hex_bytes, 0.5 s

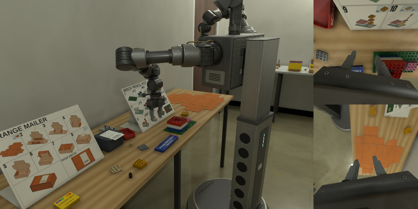R 343 234 1770, 0 100 0, -96 0 28, 40. L -17 533 1329, 1 100 0, 72 -1 69, 55. Base. Camera 633, -1 32 95, 100 3 0

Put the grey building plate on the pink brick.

800800800800800800A2E5B628389A7FD80294D7F3800800800
